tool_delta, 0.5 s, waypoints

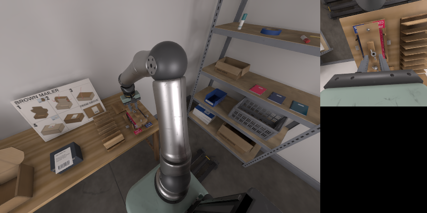R -182 536 495, 0 100 0, -85 0 -53, 30. Base. Camera 1491, 0 72 69, 100 0 0

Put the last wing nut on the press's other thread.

R501500528500501506500 B500500500
